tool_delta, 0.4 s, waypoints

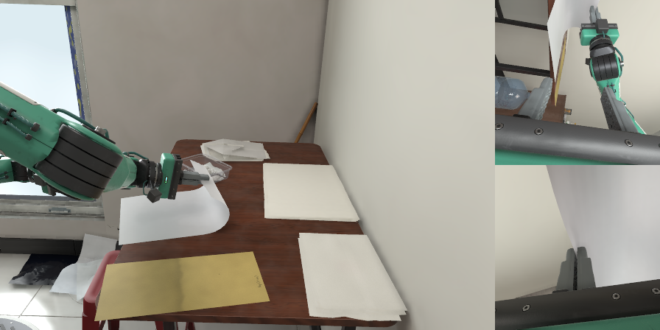R -103 448 947, 92 22 33, -21 98 -7, 2. L -472 486 991, 91 -1 -42, -1 -100 -1, 64. Camera 543, 1 39 92, 100 -3 0

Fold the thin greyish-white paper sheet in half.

R499501500502500500498 L500499500500500499500
